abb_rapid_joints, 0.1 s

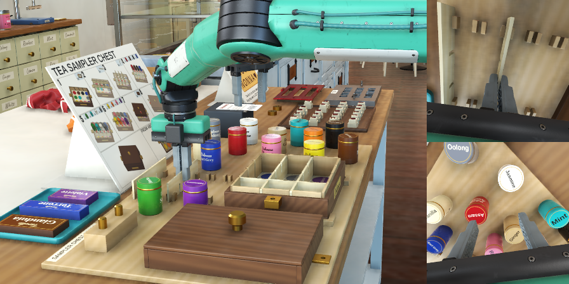R joints 95 49 -98 90 -87 85 -102, 643 -314 137, 0 1 -100, -61 -79 0, 61. L joints 93 7 -114 63 104 -70 -37, 701 6 42, 0 0 -100, -100 0 0, 3. Torso joints 556. Base. Camera 231 1196 451, 31 -92 -26, -95 -31 -3
T_ROB_R: MoveAbsJ [94.6,49.1,-97.8,90.2,-86.8,85.5,-101.5], vmax, fine, tool0;
T_ROB_R: g_MoveTo 61.5;
T_ROB_L: MoveAbsJ [93.3,6.5,-114.0,62.7,104.3,-70.4,-36.9], vmax, fine, tool0;
T_ROB_L: g_MoveTo 2.9;
Set_torso [556.2];
Set_base [0.0,0.0,0.0];

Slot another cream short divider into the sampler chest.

T_ROB_L: MoveAbsJ [93.2,6.4,-113.9,62.5,104.3,-70.4,-36.9], vmax, fine, tool0;
T_ROB_L: g_MoveTo 0.0;
Set_base [0.1,0.2,0.0];
